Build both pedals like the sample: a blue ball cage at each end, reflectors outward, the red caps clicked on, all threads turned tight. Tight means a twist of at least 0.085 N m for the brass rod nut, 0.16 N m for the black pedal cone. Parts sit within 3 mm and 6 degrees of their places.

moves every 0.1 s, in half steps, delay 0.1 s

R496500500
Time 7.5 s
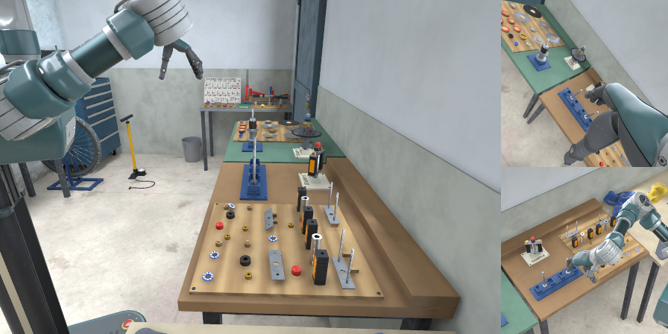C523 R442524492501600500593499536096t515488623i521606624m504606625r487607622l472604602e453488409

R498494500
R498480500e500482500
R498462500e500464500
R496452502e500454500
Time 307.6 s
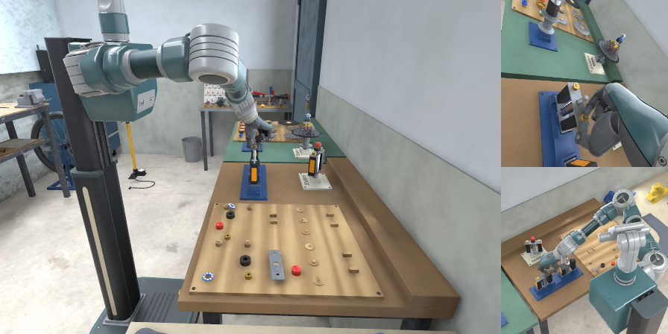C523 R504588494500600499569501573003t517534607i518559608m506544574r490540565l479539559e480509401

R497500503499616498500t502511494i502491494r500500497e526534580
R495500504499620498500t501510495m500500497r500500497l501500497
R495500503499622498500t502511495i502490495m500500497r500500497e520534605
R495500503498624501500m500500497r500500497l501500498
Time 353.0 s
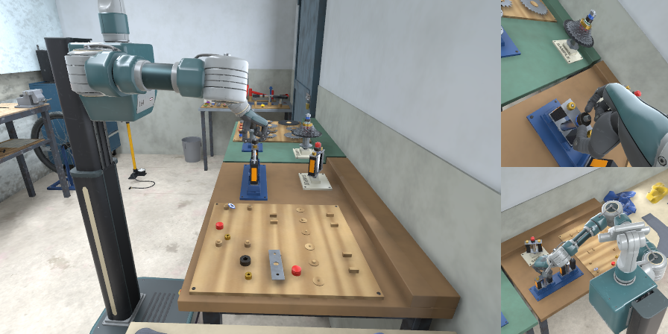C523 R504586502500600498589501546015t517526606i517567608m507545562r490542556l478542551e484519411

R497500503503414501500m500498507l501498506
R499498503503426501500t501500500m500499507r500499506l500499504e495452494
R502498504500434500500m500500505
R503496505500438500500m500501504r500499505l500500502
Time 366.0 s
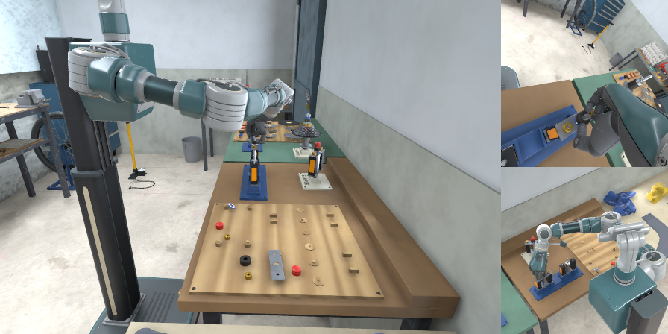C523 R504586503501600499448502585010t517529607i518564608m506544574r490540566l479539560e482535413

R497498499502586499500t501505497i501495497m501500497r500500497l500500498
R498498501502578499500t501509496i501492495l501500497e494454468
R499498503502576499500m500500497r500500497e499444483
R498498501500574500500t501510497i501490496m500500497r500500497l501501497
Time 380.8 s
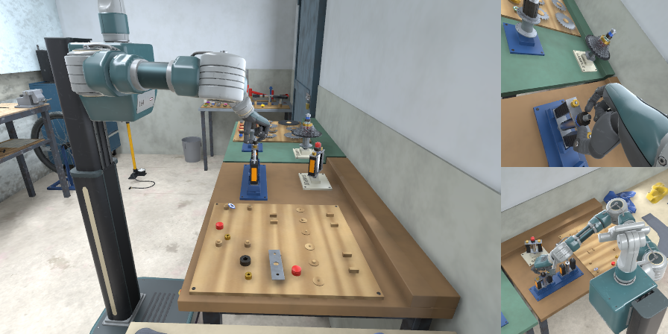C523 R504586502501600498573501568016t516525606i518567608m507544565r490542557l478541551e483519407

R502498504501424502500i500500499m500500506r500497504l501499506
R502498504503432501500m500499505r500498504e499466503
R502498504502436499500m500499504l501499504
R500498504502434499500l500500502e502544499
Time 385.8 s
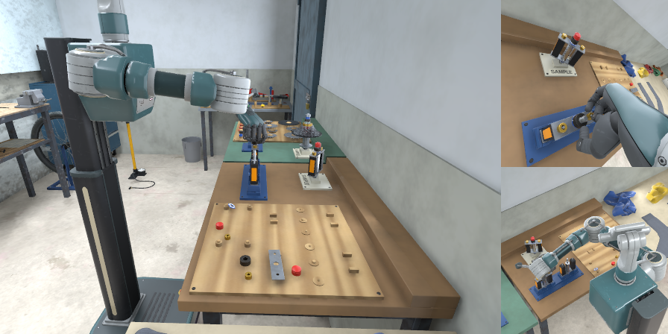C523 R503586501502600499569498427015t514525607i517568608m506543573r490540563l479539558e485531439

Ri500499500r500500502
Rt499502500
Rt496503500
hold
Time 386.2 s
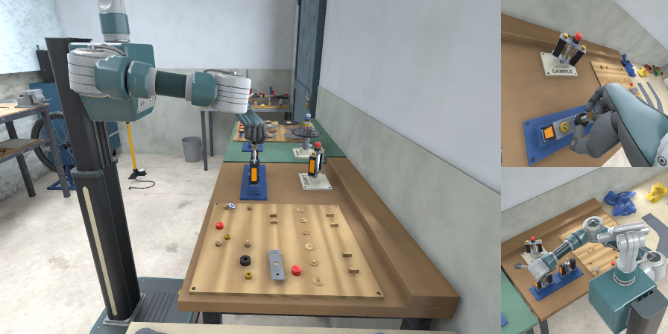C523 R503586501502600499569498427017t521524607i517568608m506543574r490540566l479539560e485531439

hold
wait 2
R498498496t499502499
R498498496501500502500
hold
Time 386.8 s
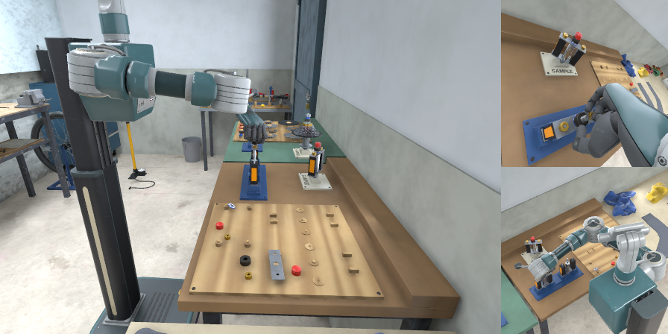C523 R503586501502600499569498427015t517526607i517567608m506543574r490540566l479539560e485531439

hold
R501500506500484500500
R501502511500464500500
R502500508500430500500t501501500e506468460
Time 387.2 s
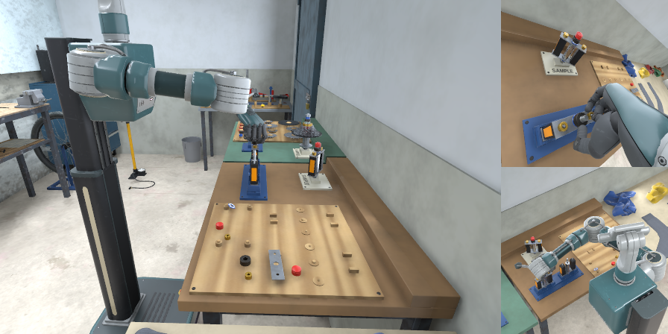C523 R503586501501600499571499430014t516526606i517567608m506543574r490540566l479539560e485531438

R501500502500400500500e505458425
R500498500500384500500t501500500
R497498499500382500500t500499500e492468398
R498498501500382500500e486468394
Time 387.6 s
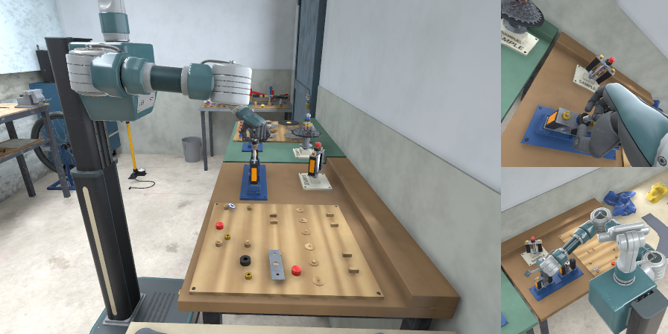C523 R504586502501600499599499486013t517527606i517567608m506543574r490540566l479539560e486524425

R498498501500382500500
R499500503503392501500
R499498503503404501500
R499500503503414501500
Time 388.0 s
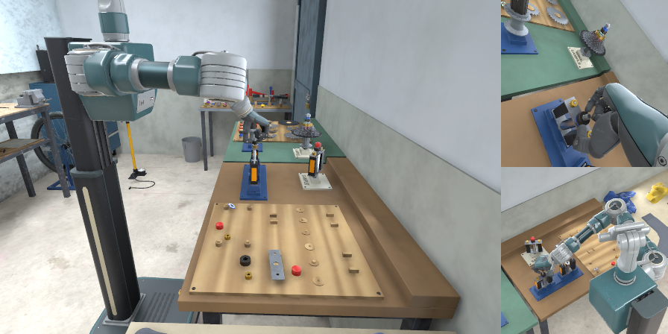C523 R504586502501600498578501562014t517526606i517567608m506543574r490540566l479539560e482518407

R500498504502426499500e495444494
R500498504502434499500
R503496505500438500500e501502502
R500500504501436502500e503568492
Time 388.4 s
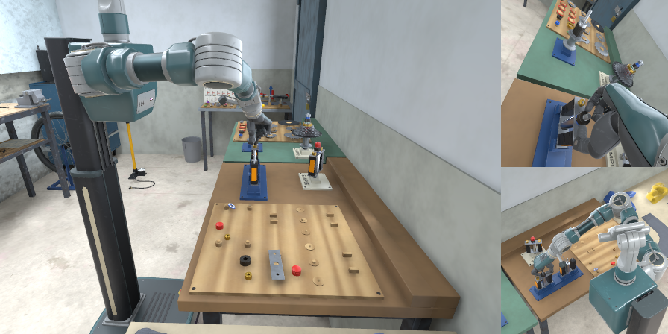C523 R504586502502600499534501594014t517526606i517567608m506543574r490540566l479539560e481510404

R499500503501430502500e500612500
R496500502500424500500e498622514
R496500502500414500500e500606544
R495502504499400498500
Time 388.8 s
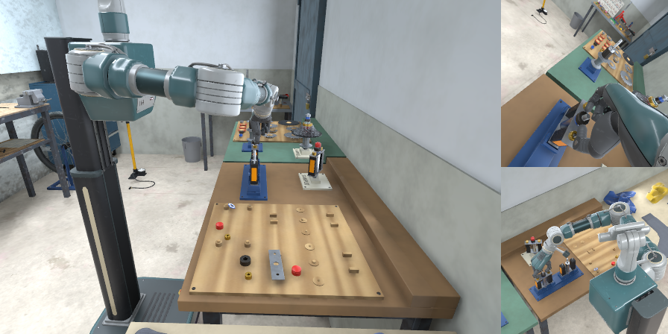C523 R504586503501600499486501599014t517526606i517567608m506543574r490540566l479539560e481528405

R497500503500408500500
R497498503500446500500
hold
R497500499
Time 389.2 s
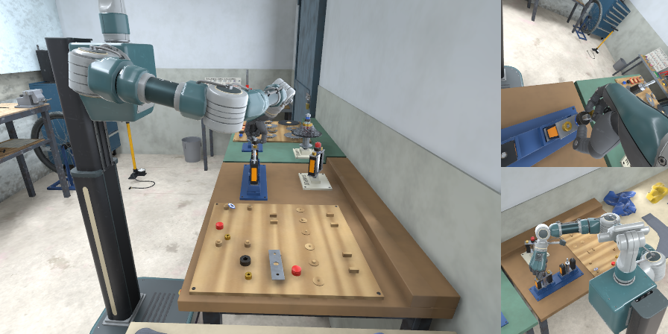C523 R504586503500600500434500575014t517526606i517567608m506543574r490540566l479539560e483536417

hold
hold
hold
R498500505
hold
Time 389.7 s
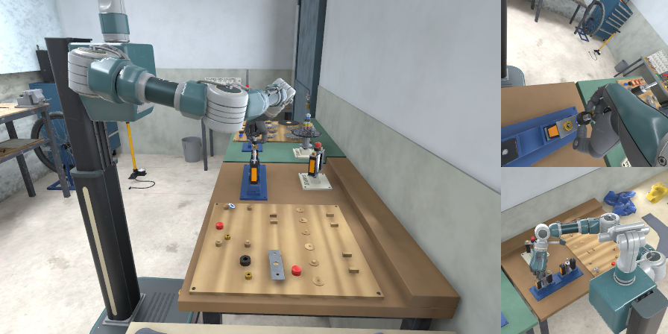C523 R504586503501600499434501575014t517526606i517567608m506543574r490540566l479539560e483536417

R499500503
hold
hold
R496500502500504500500t500502500i500498500
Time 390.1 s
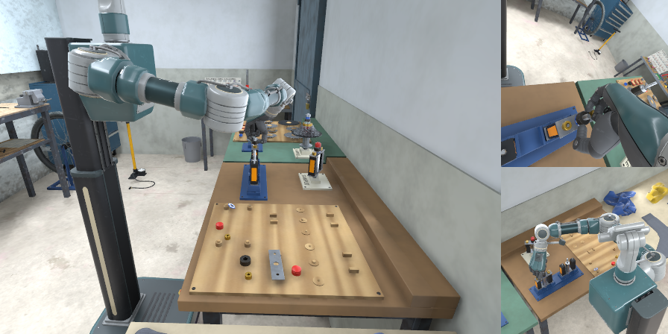C523 R504586503501600499434501575014t517526606i517567608m506543574r490540566l479539560e483536418

R496500502500516500500t500505500i500495500
R496500502499552498500
R498500501499588498500t501502500i501495500
R497498499502598499500t500499500i500499500e484480428
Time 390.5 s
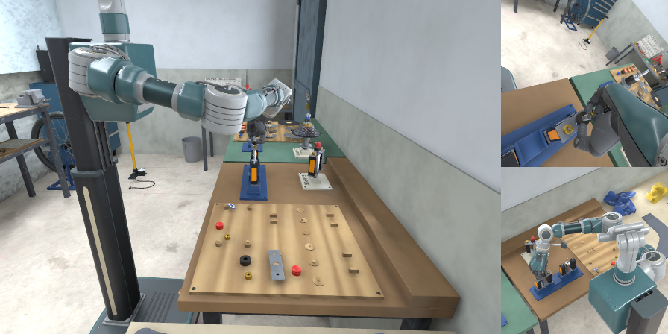C523 R504586503501600498454502589010t517529606i518564608m506543574r490540566l479539560e482536413

R497498499502592499500t501502499i501496498m500500499r500500499l500500499
R498500501500586500500t501507497i501492496m500500497r500500497l501500497e490486465
R501500502500586500500t502509496i502490494e487522477
R500500500502588499500t501507497i501492496m500500497r500500497l501500497
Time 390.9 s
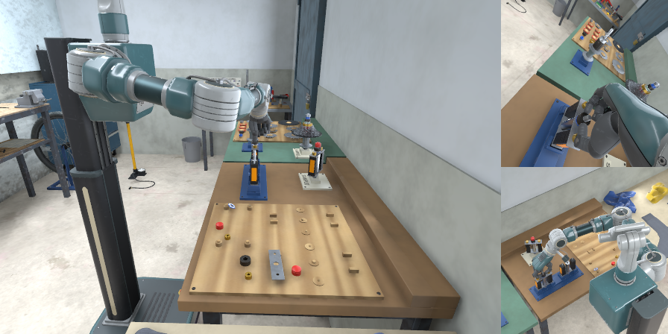C523 R504586503501600498517501598009t517529606i518563608m506543572r490540564l479539558e480532402

R498500501502590499500t502510496i502490496m500500497r500500497
R497500499500596500500m500500497l500500498
R498500501500604500500m500500497r500500497l500500498
R498502501500614500500i501489495m500500497l500501498
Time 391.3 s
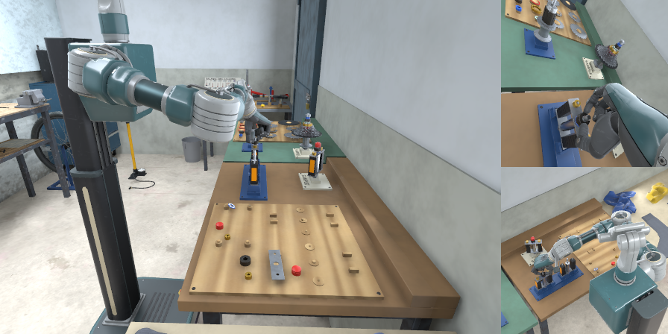C523 R504586503501600499574500568009t515530607i519563608m506543568r490540560l479539555e479538402

R498502501500620500500t505510495m500500497r500501497l500501498
R500504500498624501500e511532610
R497504503498624501500m500501498l500501498e518488615
R496506506496624502500r499501499e522442615
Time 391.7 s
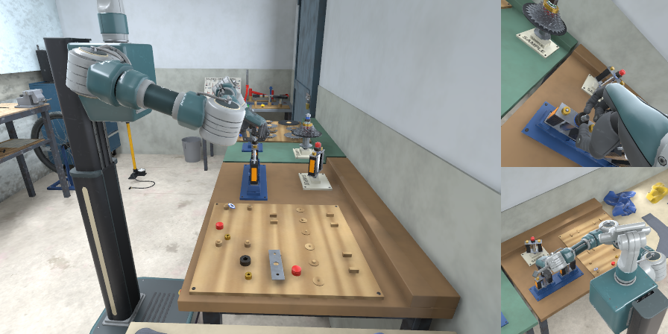C523 R504585502501600500600499490008t515530606i519563608m506543565r490541557l479541553e481545419

R495506504496622502500e519418603
R496504502498586501500t509510496m500501499r500501499l500501499e510434575
R496504500498540501500
R499504503
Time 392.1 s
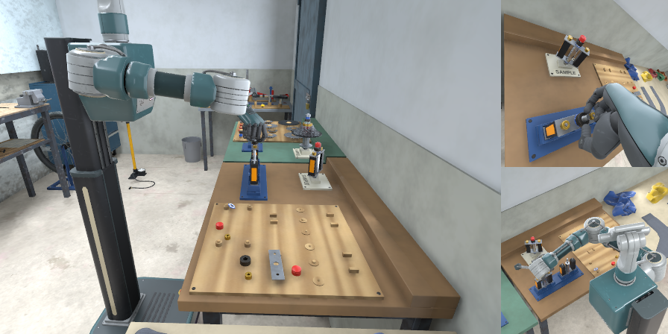C523 R503585502502600499571498429009t511530606i519563608m506545563r490542556l478542551e485532438

Rt509510495r499501499
R500500504500500500500
hold
hold
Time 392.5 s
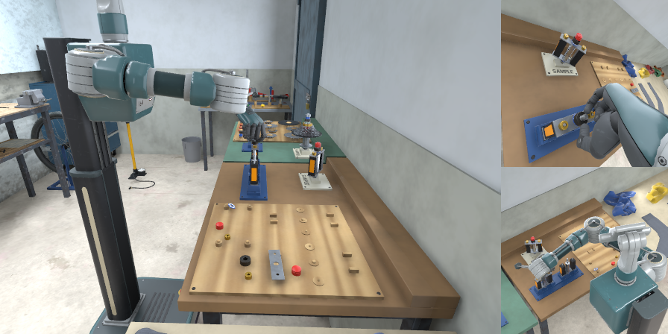C523 R503585502502600500570498428009t514530607i518562608m506545563r490542555l478542551e485531439

hold
R501502506498498501500t507510496i501491496
R503504507499486503500t504505498i500496498
R504506509499468503500t500499500i501500500
R506506508499442503500i501501500
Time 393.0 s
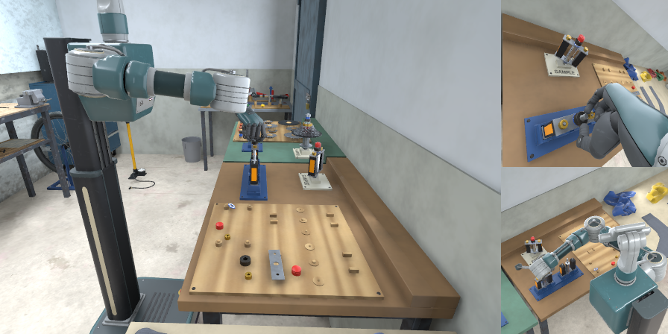C523 R503585502502600499574498433009t514531607i518563608m506545563r489542555l478542551e485530439

R503506507499418503500t500497500i500501500e505468440
R499502503499408503500t500497500i499502500e503462426
R497500499498406501500t500496500i499503500
R497498499500404500500
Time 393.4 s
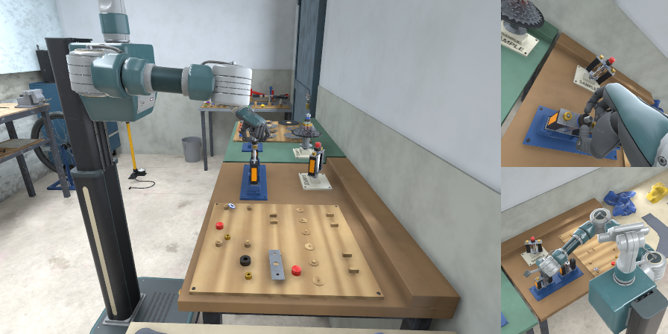C523 R504586503501600499599499483013t513527607i518565608m506545563r489542555l478542551e486525428

R497500499500404500500t500499500i500502500m500500501r500500501e488476417
R498500501500404500500t502501500m500499505r501497503l500500503
R499498503500412500500t503501500m500498507r500498506l501498505
R499498503500442500500m500499507r500499504l501497506
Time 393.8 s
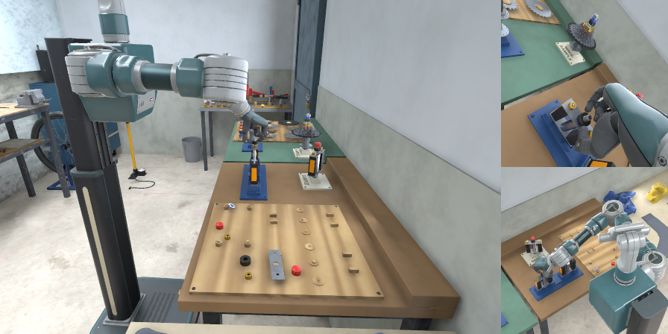C523 R504586503501600499588499548015t514526607i518567608m506544566r490541558l478542553e484520412

Rt502500500m500500506r500500506l500499503
R499500503r500501504l500500502
Rr500501503l500500502
Rt501503500i500497500m500500501r500500502l501499503
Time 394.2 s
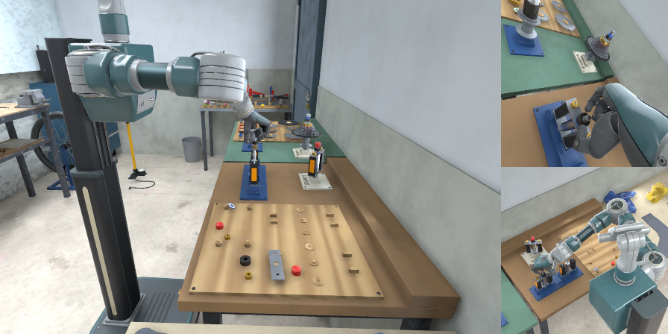C523 R504586503501600499578500562015t517526607i518567608m506544573r490541564l478540557e482519407

Rt501505500i500495500
R496500502501500502500i500495500
Rt500501500i500495500
R499500503t500501498i501497498
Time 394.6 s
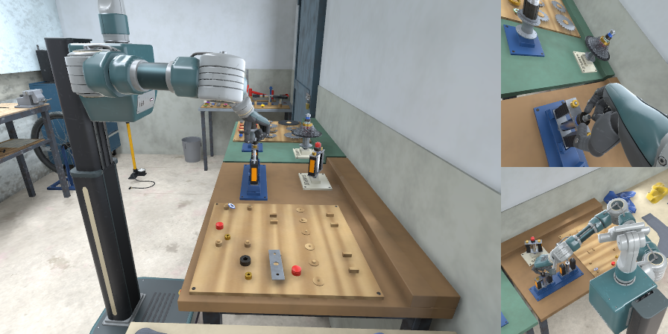C523 R504586502501600499578500562009t517529607i518564608m506544574r490540566l479539560e482519406

Rt501508496i502491495m500500498r500500498l500500498
Rt502515493i503486491m500500497r500500497
R497500503500502500500t502517492i503485491m500500497r500500497l501500497
R497500503500512500500t502518492i503483491m500500497r500500497e503494507
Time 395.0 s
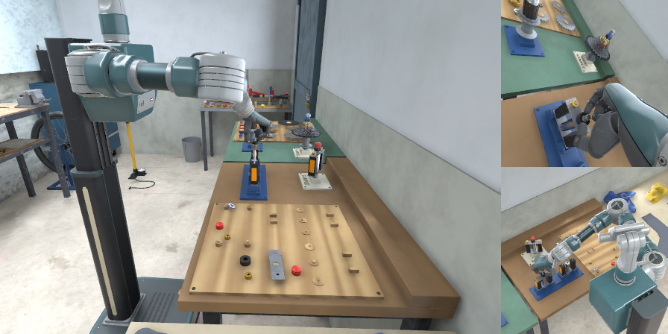C523 R504586502500600499578500562009t517530606i518563608m506544572r490540564l479539558e482519406

R497500503499520498500m500500497r500500497l501501497
R497500503499526498500i502482490m500500497r500500497
R497500503500528500500t503518491m500500497r500500497l500500498
R498500501500528500500m500500497r500501497l500500498
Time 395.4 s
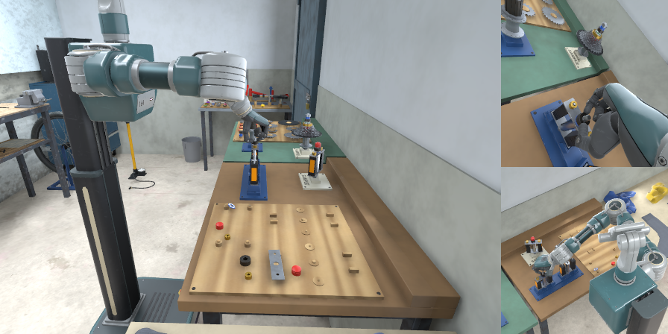C523 R504586503501600499587500550008t515530607i518563608m506544568r490540560l479540555e483519409

R498502501500528500500
R498502501500530500500m500500497r500501498l500501498
R497502499500528500500
R499502498498522501500
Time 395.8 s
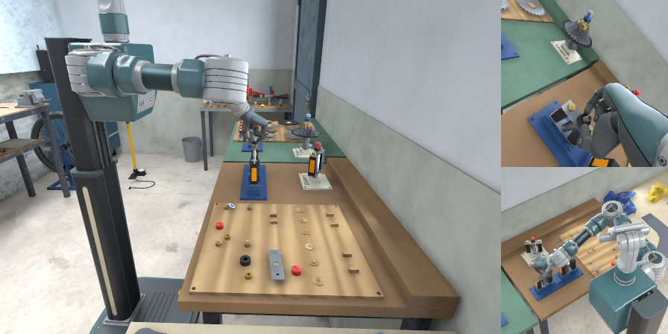C523 R504586503501600500595499532008t512530607i518563609m506544564r490541557l479540552e484521413

R499502498498516501500t509518490m500501499r499501499l500501499
R498500501502494499500
R498500501502490499500
hold
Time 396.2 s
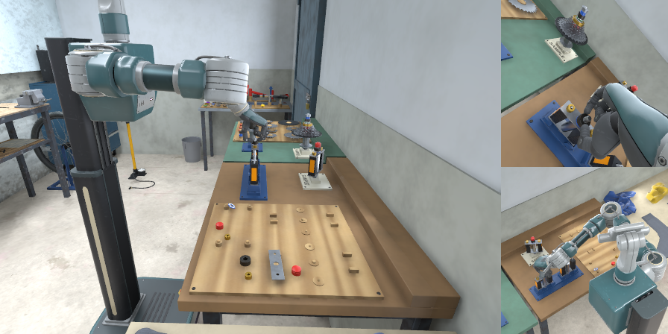C523 R504585503501600500595499530009t512530607i518563609m506545563r490542556l478542551e484521414

hold
hold
Rt506511495i502490495
R498500501500504500500t500501500i500499500
Rt500499500i500501500
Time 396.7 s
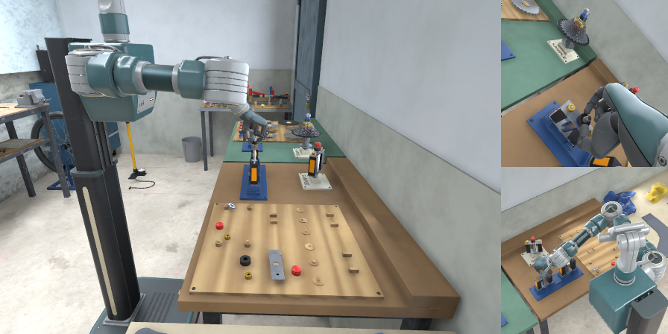C523 R504585503501600500595499531009t513530607i518563609m506545563r490542556l478542551e484521413

Rt500498500i500502500
Rt500497500i500503500
Rt500497500i500503500
Rt500497500i499504500m500500502r500500501l500499501
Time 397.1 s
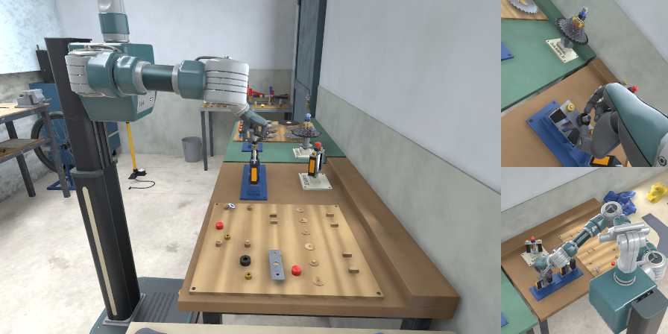C523 R504586503500600500596500529012t512528607i518565609m506545563r490542556l478542551e484522414

Rt502499499i499502499m500499506r500500502l500499504
R495498504t504500499m500500506r500499506l500499503
Rm500500506r500499504l501499505
Rm500500505l501499504
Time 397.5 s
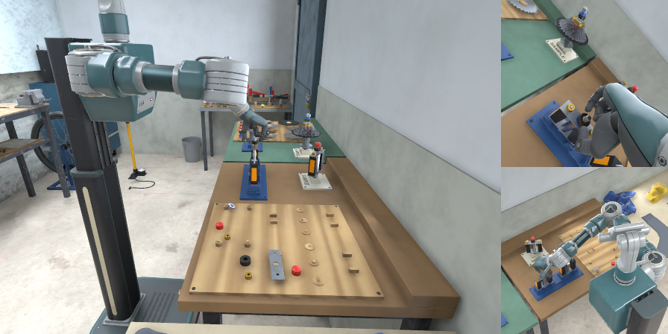C523 R504585503500600500596500529016t514526606i517568608m506544568r490541559l478540554e484522414

Rt501501500m500499504r500500502l501499504
Rr500500502l500500502
Rm500500502r500500502
R499490503t501501500i500499500r500499503l501500501
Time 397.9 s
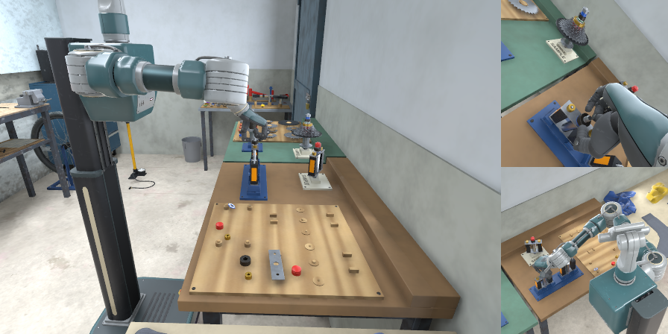C523 R503585503500600500596500529014t516526606i517568608m506543573r490541563l478539559e484522414

R499472503t501504499i501495498m500500499r500500501l501500500
R497464503497500497500t501502500i501498500m500500501r500500502l501500500
R497472508492496497500t501504499i501496499m500500499r500500501
R497484512488494497500t501509497i501491497m500500497r500500498l500500498
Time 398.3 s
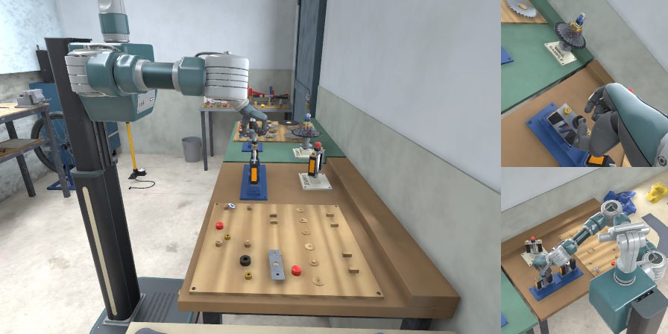C523 R503580503502600499596499529010t517529606i518565607m506543574r490540566l479539559e484519414

R500492513485492496500t500499500i500499500m500501500r500500501l500499500
R500498513487492495500t499497501i499503501m500500502r500500501l500500501e504480531
R500502513487492495500i499505502m500500502
R500502513486492493500m500500501
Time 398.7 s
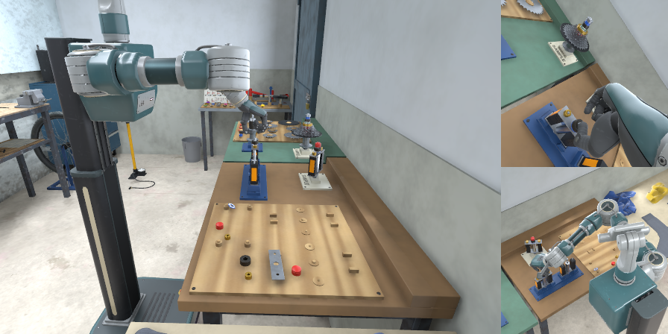C523 R504579505504599490594500535009t517530606i518563607m506544574r490540566l479539559e485515419

R498504514484492494500t500500501
R499506516483490492500
R499508516483490492500
R499508516483490492500
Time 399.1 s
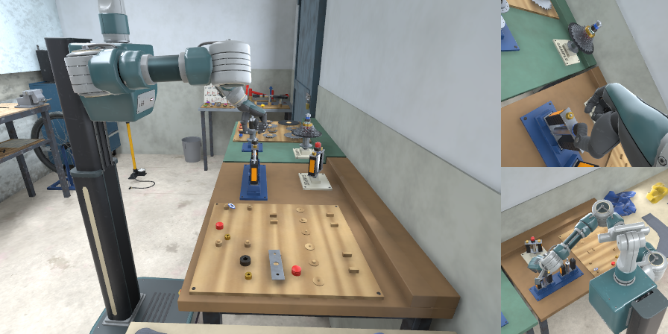C523 R504580508510597479591499541010t517530607i518565608m506544574r490540566l479539560e486513426

R498510514483490492500e501504530
R499514512488492492500e501516522
R499520507491496495500e501528513
R499518503e501524506
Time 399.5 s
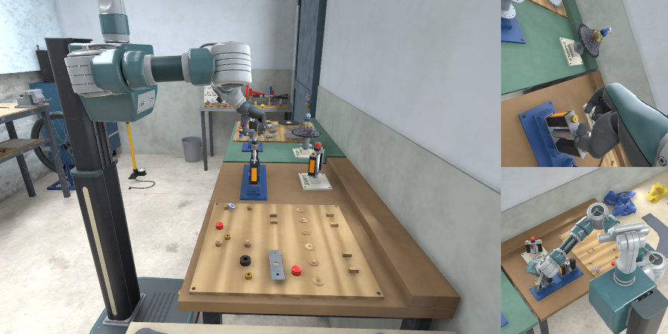C523 R505582510516594470589499546010t517530607i518565608m506544574r490540566l479539560e486513433

R496510502497498499500e503516503
hold
hold
hold
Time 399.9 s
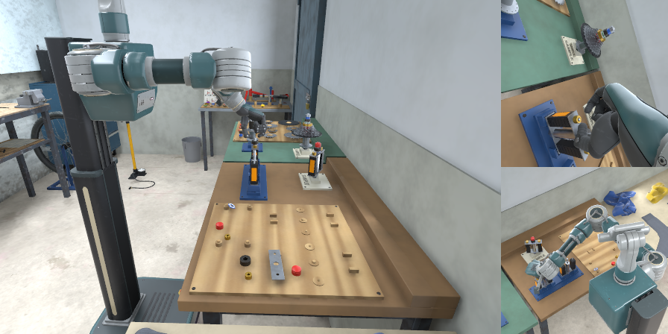C523 R505584510517593468588500547010t517530607i518565608m506544574r490540566l479539560e486517434

hold
hold
hold
R499500498
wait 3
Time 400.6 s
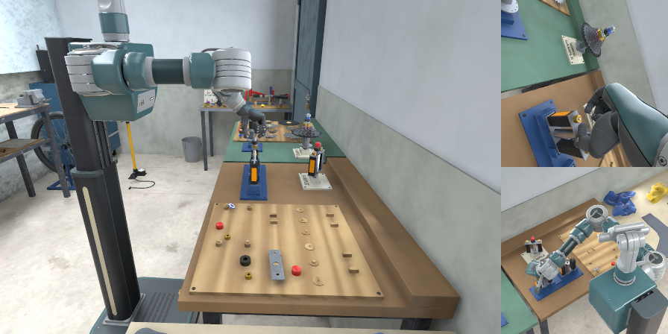C523 R505584510517593468588500547010t517530607i518565608m506544574r490540566l479539560e486517434

hold
R497502503
R495506504503500501500
R496510502
R497512499e499538489
R498512501e499538494
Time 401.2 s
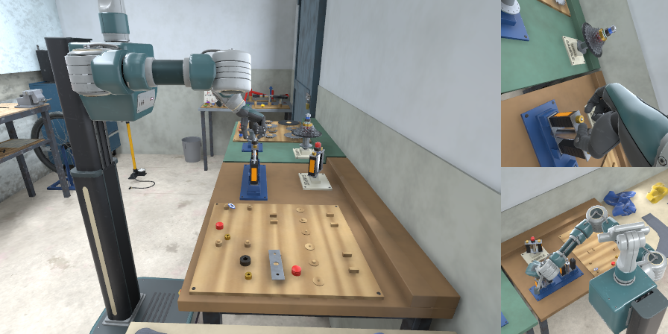C523 R504585510517594469588500547010t517530607i518565608m506544574r490540566l479539560e486518434

R498512501e499524498
Re500504500
hold
hold
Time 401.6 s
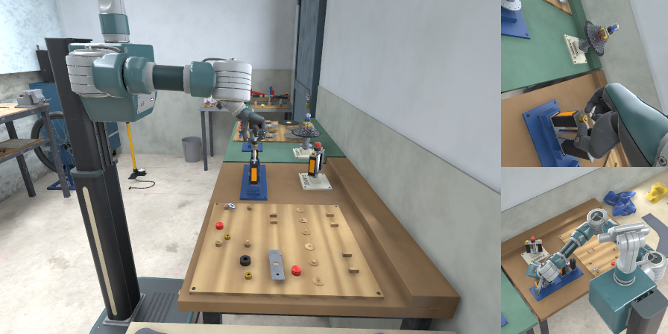C523 R505588510517594469588500547010t517530607i518565608m506544574r490540566l479539560e486523433

hold
R498500501t500505499i500495500
hold
Rt500504500i500495500
Rt500497500i500495500
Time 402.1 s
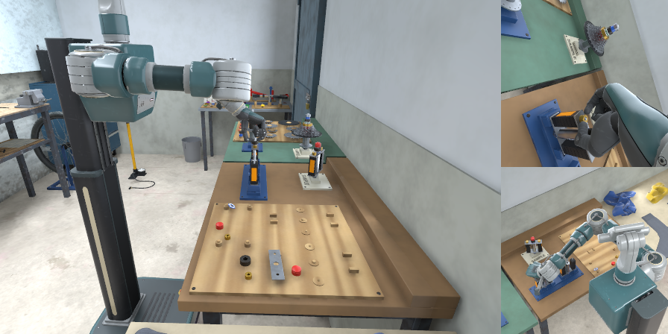C523 R504588510517594469588500547005t517533606i518561608m506544574r490540566l479539560e486523433

Ri501495500
Rt500498499i500499499
Rt501507497i501494496m500500498r500500498l500500499
Rt502515493i503488492m500500497r500500497l501500497
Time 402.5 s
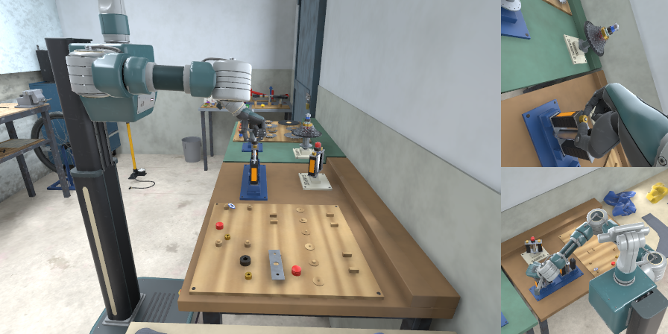C523 R505588510517594469588500547005t517530606i518558608m506544574r490540566l479539560e486523433

Rt503518491i504484489m500500497r500500497
Rt502516491m500500497r500500497l501501497
Rt502518490i503482488m500500497r500500497
Rm500500497r500500497l500500498
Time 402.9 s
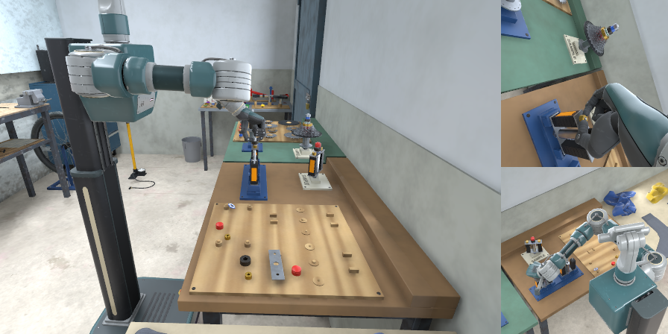C523 R504588510517594469588500547002t517534606i518558608m506544571r490540563l479540557e486523433

Rm500500497r500500497l500500498
Rm500500497l500500498
Rm500500497r500501497l500501498
R498500501499506498500e499514503
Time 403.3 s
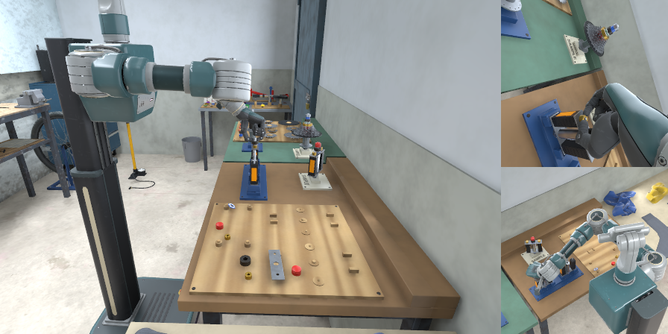C523 R504588510517594469588500547002t517534606i518558608m506544567r490540559l479540554e486523433

R498500501499516498500m500501497l500501498e497534508
R498500501500526500500e495546513
R498500501500530500500r500501499e493550519
R498500501500530500500e491548524
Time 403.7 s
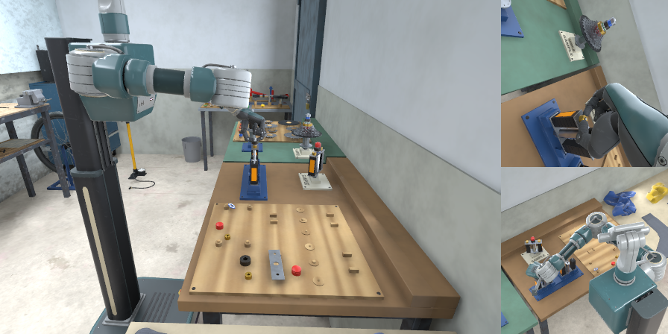C523 R504588510514594468592499538002t517534606i518558608m506545563r490541557l478541552e485528435

R497500499500528500500e491540524
R497500499500528500500r499501499
R497500499499530498500
R497500499497526499500
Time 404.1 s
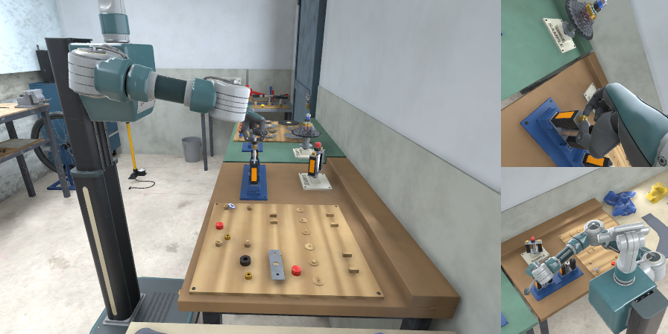C523 R504588510507594466598499518002t516534606i518557608m506545563r490542556l478541551e484536439

R497500499498518501500
R496500500500512500500
R497500499502494499500
hold
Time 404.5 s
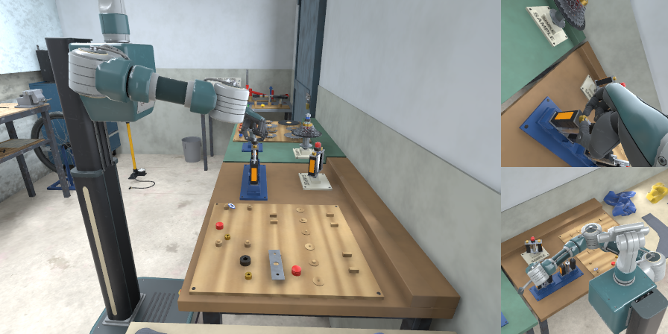C523 R504588510502594465600499504002t516534606i518558608m506545563r490542556l478541551e483538443

hold
hold
hold
R497500499497506499500
R497500499497516499500
